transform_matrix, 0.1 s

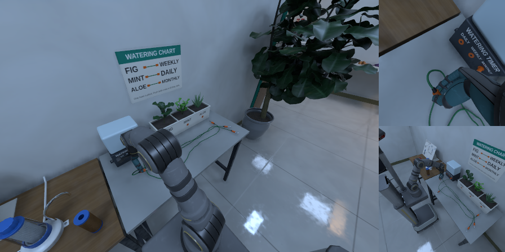R 455 55 78, -58 -4 -81, 81 6 -58, 10, tips 13 26 104, 17 48 106, 3 49 105. Base. Camera 5 103 689, 59 -50 -63, -65 -76 0
matrix: -0.074 0.811 -0.580 0.455 0.997 0.064 -0.038 0.055 0.006 -0.581 -0.814 0.078; gripper: 0.010; thumb: 0.013 0.026 0.104; index: 0.017 0.048 0.106; middle: 0.003 0.049 0.105
base: 0.000 0.000 0.000

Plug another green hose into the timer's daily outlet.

matrix: -0.518 0.736 -0.436 0.476 0.846 0.515 -0.138 0.071 0.123 -0.440 -0.889 0.078; gripper: 0.000; thumb: 0.014 0.039 0.101; index: 0.017 0.038 0.102; middle: 0.003 0.047 0.103
